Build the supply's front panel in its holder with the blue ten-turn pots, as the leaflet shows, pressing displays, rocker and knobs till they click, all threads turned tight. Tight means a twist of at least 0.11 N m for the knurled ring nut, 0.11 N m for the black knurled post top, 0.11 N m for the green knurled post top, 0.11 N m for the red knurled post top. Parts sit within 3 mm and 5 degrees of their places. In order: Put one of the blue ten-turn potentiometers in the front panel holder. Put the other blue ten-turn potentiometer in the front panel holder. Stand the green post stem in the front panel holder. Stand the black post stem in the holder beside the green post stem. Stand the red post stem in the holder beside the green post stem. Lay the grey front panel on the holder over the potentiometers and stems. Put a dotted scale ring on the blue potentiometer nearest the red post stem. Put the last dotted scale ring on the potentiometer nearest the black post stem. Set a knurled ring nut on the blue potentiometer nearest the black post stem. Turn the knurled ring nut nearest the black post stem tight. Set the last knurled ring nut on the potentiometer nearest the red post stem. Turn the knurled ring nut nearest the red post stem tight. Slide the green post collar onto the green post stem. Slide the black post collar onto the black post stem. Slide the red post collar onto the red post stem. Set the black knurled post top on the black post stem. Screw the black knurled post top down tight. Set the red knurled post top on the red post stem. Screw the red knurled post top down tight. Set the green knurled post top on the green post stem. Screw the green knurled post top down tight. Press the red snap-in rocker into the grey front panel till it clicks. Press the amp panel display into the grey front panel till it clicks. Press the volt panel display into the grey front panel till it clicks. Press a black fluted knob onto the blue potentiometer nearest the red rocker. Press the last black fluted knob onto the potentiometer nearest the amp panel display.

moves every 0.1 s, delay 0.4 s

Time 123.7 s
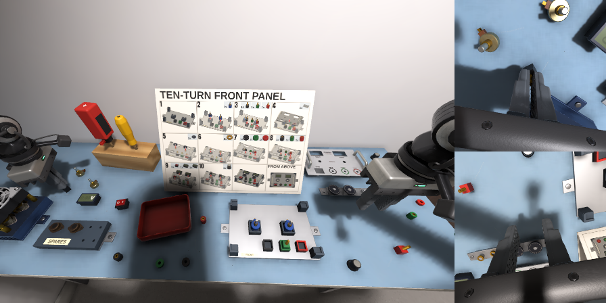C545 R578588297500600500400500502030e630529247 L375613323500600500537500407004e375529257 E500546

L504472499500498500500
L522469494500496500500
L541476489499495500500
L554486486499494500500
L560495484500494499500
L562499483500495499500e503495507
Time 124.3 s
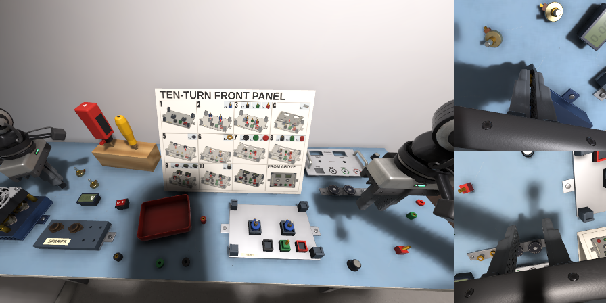C545 R578588297500600500400500502030e630529247 L381602321500600500541500409004e374528253 E500546

L562500483500495499500
L563500483500495500500
L563501483499495500500
L562500483499494499500
L562500483500494499500e520491538
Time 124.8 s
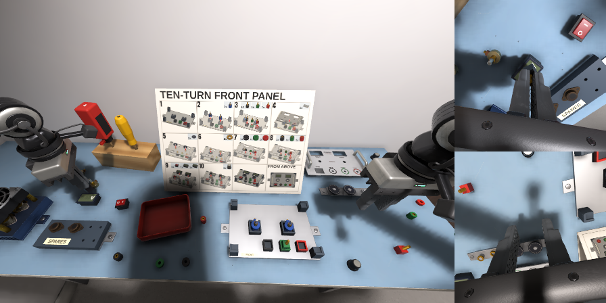C545 R578588297500600499400500502030e630529247 L411600314500600500549500413004e374526254 E500546

L562500483500495499500
L562499484500495499500
L563500483500494499500
L562500483500494500500
L562500483500494500500e554498544
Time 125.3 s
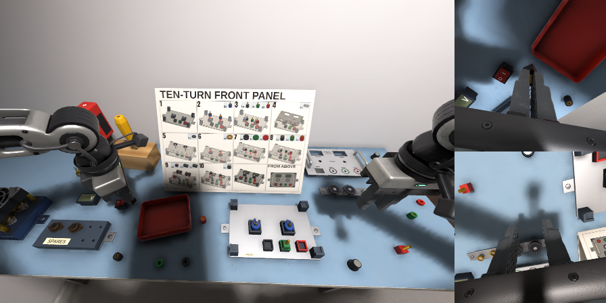C545 R578588297500600500400500502030e630529247 L448599304500600500558500418004e383522273 E500546

L562500483500494499500e558499538
L562500484500495499500e562502532
L562500484500495499500e565505525
L563499484500494499500
L562500483500494499500
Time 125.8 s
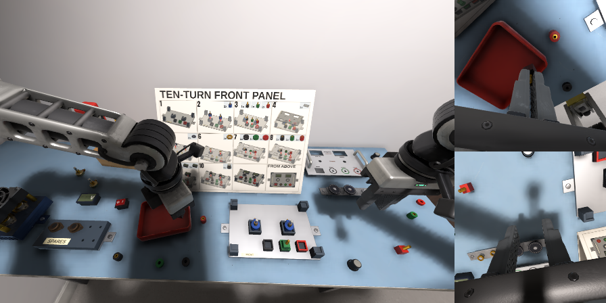C545 R578588297500600500400500502030e630529247 L482599295500600500566500425004e410521298 E500546

L561500483500495500500
L557502484500495500500
L542509489500496499500
L524516494500497499500
L510513498500498499500
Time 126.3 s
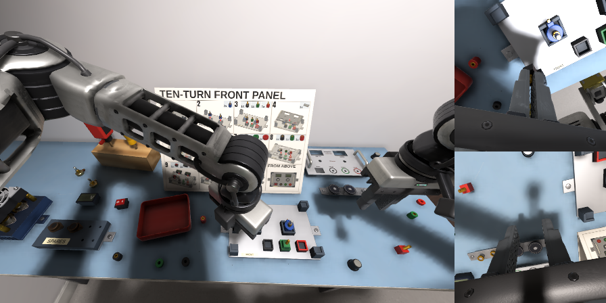C545 R578588297500600500400500502030e630529247 L512599287499600500573500431004e446524307 E500546

hold
hold
hold
hold
hold
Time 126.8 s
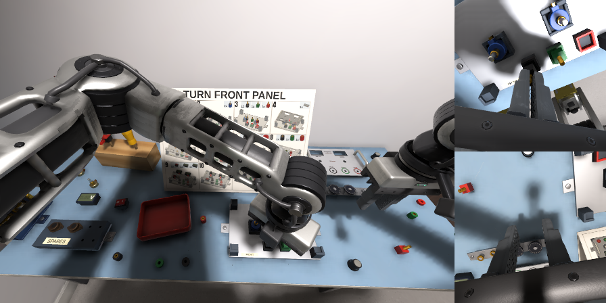C545 R578588297500600500400500502030e630529247 L525604284500600500576499435004e459529306 E500546

L500501500
L501502500501500501500
L501503500
L500504500
L499505500
L500505500
L500505500
L500505500
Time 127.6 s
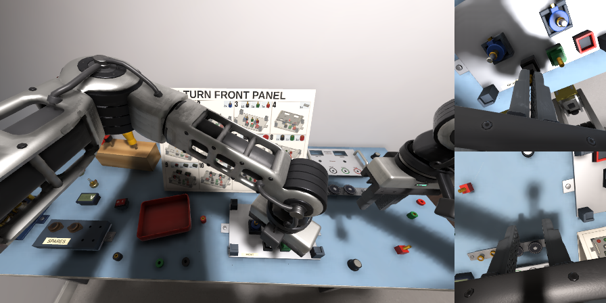C545 R578588297500600500400500502030e630529247 L525605284499600501576501435004e460529306 E500546

L500505500
L500504500
L499503500
hold
hold
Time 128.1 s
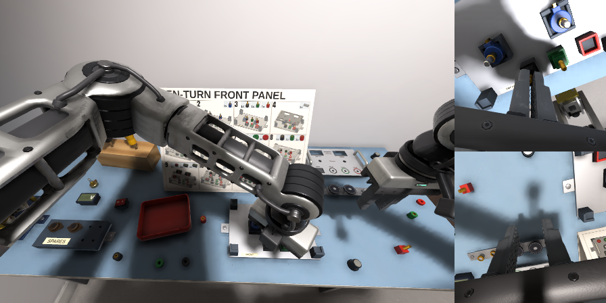C545 R578588297500600500400500502030e630529247 L525608284500600500576501435004e460531306 E500546

L500500500
hold
hold
hold
L500500500500500500514
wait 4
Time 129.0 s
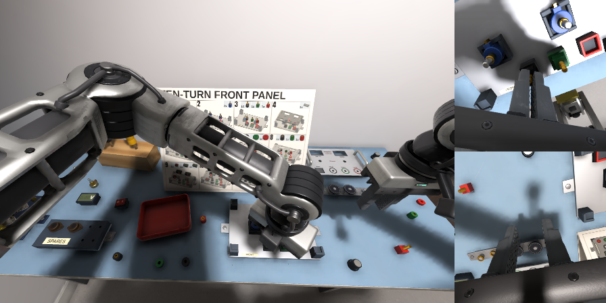C545 R578588297500600500400500502030e630529247 L525608284500600500576501435012e460531306 E500546

hold
L500496500
L500487500
L500480500
L500477500
L500481500
L499490500
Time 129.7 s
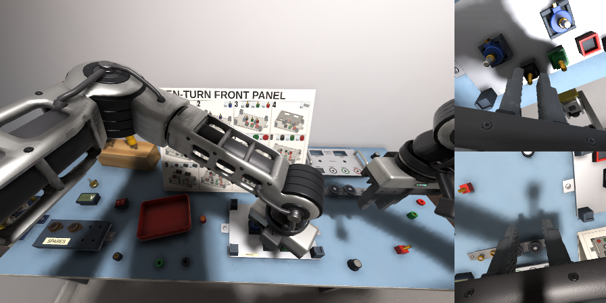C545 R578588297500600500400500502030e630529247 L525606284500600500576501435018e460530306 E500546

hold
hold
hold
B496500500
B487500500
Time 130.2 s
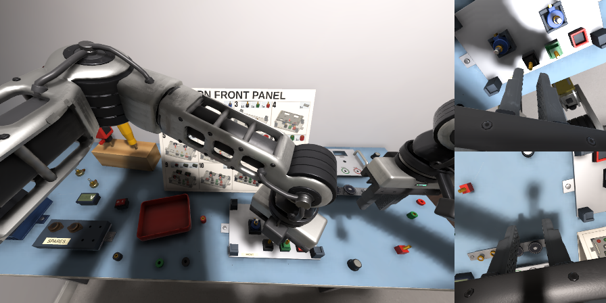C545 R578588297500600500400500502030e630529247 L525598284500600500576501435018e459526306 E500546

B475500500
B464500501
B455500501
B447500501
B441500500
B437500501
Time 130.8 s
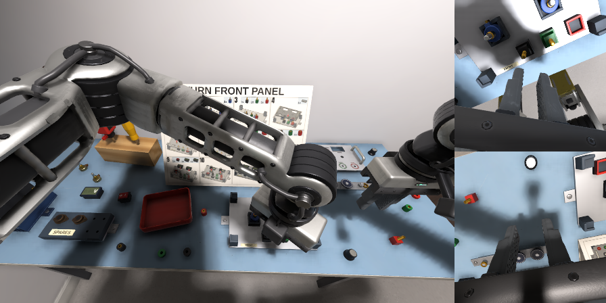C545 R578588297500600499400500502030e630529250 L525598283500600500576501435018e459526309 E500546

R500500500 B435500501
B434500501
B435500501
B439500501
B445500501
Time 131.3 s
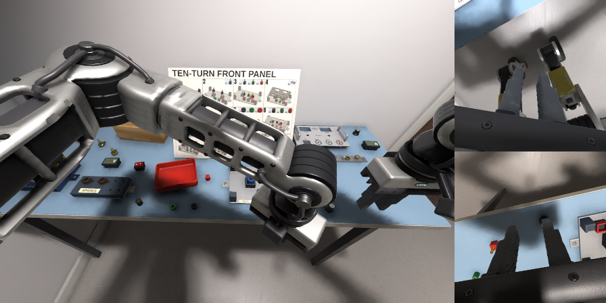C545 R578588297500600500400500502030e630529251 L525598284500600500576501435018e459526310 E500546

B451500500
B459500500
B469500500
B480500501
B491500500
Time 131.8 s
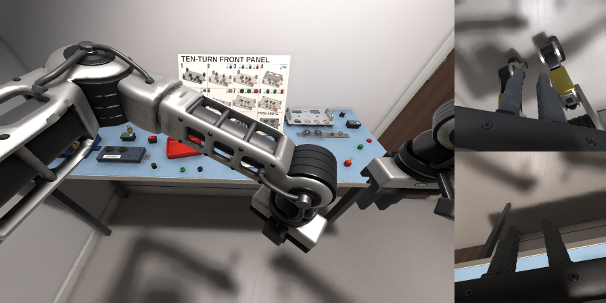C545 R578588297500600500400500502030e630529250 L525598284500600501576501435018e459526309 E500546

B500500497
B504500490
B506500481
B507500473
R501500499 L501500500 B509499465
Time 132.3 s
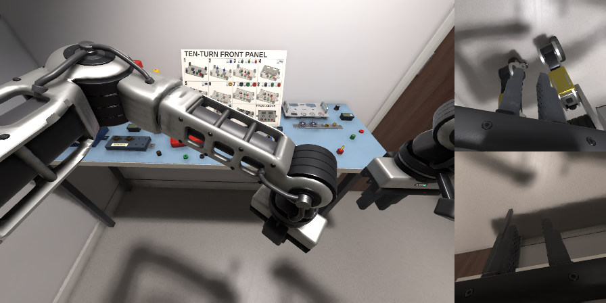C545 R578588297500600500400500502030e630529248 L525598284500600501576501435018e459526306 E500546

B511499457
B513499449
L500500500500501500500 B515500443
B517499438
R500500500 L500500500 B519499433
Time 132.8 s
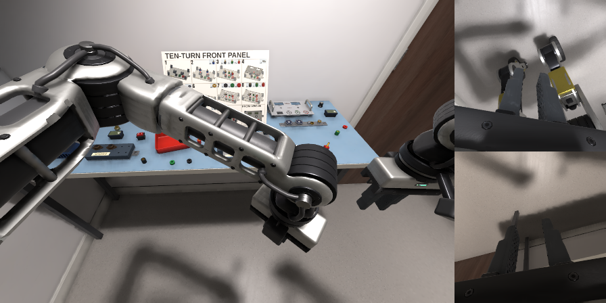C545 R578588297500600500400500502030e630529249 L525598284500600500576501435018e457526305 E500546

B520499428
B521499423
R500500499 B521498421
B522498419
B522498418
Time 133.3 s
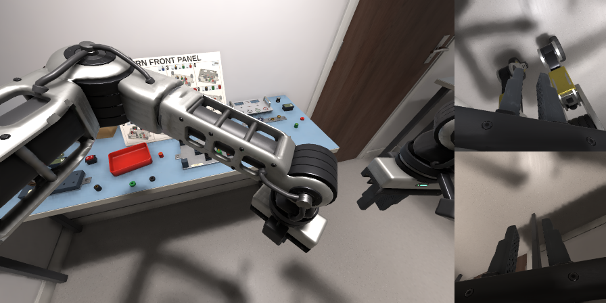C545 R578588297500600500400500502030e630529247 L525598284499600500576501434018e459526306 E500546

B523498418
B522498419
B522499420
B521499422
B520499426
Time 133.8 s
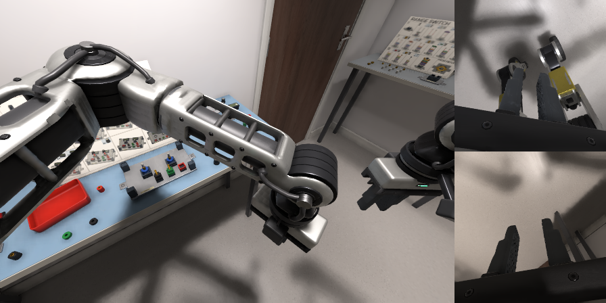C545 R578588297500600500400500502030e629529250 L525598284499600500576501434018e456526304 E500546

B519498430
B518499435
B516499441
B514499448
B512499454
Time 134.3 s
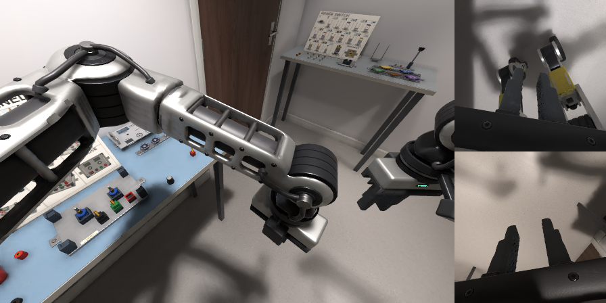C545 R578588297500600500400500502030e629529249 L525598284499600500576501434018e457526304 E500546

R500500501 B511500461
B509500470
B506500478
B503500486
R499500500 L500500500500499500500
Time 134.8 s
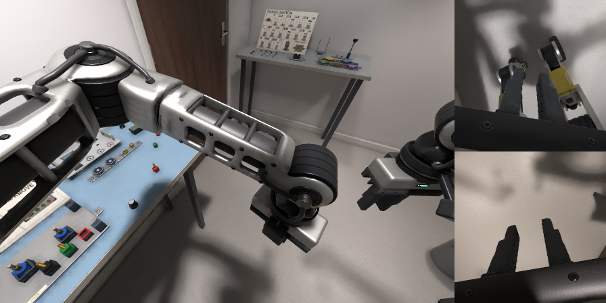C545 R578588297500600500400500502030e630529247 L525598284499600500576501435018e459526306 E500546

R499500500 L499500500 B502500504
B504500512
B506500520
B508500529
B510501537
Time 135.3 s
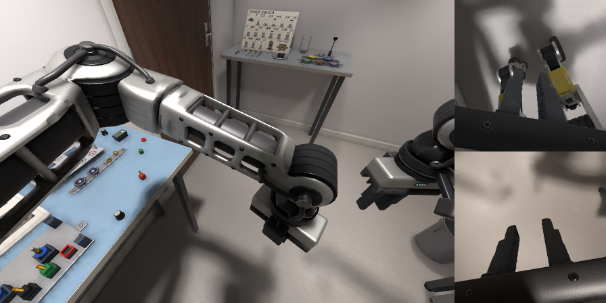C545 R578588297500600500400500501030e630529248 L525598284499600500576501435018e459526306 E500546

R499500501 B512501544
B514501551
B516500557
B517501563
R500500501 B518501568
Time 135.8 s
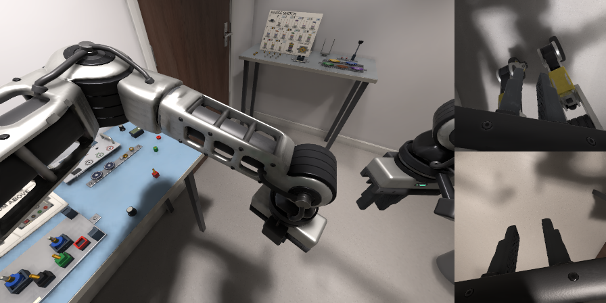C545 R578588297500600500400500501030e630529248 L525598284499600500576501435018e459526306 E500546

L499500500 B520501573
B521501577
B522502579
R499500500 B522502581
B522502582
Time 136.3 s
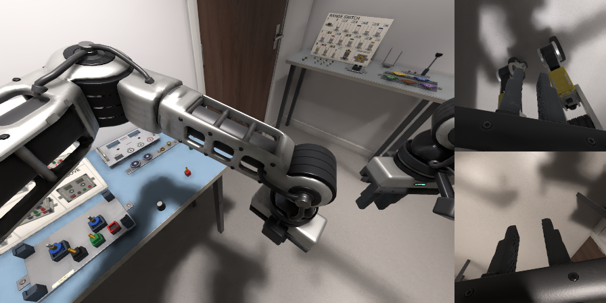C545 R578588297500600499400500502030e631529243 L525598284500600500576501435018e461526306 E500546

B522502582
B522502581
B522501580
B521501578
B520501574
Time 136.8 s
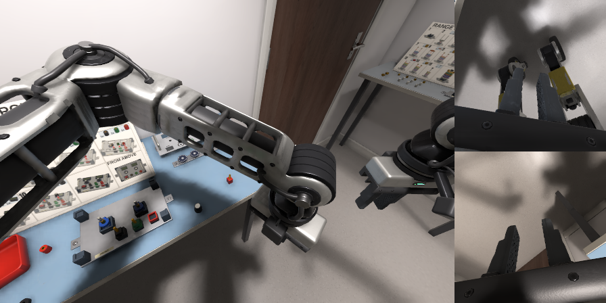C545 R578588297500600499400500502030e630529248 L525598284500600500576501435018e459526306 E500546

B519502570
B518501565
B516501559
B514501553
B513501546
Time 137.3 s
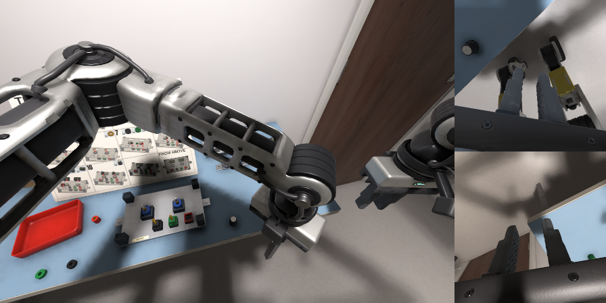C545 R578588297500600499400500502030e630529248 L525598284500600500576501435018e459526306 E500546

R500499499 B511500539
R501500499 B508500531
B506500523
B504500514
L501500500 B502500506
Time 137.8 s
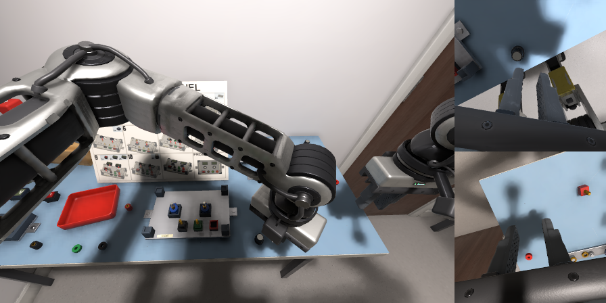C545 R578588297500600499400500502030e630529246 L525598284500600500576500435018e460526306 E500546

R501500499
hold
hold
hold
R493498498 L490492501
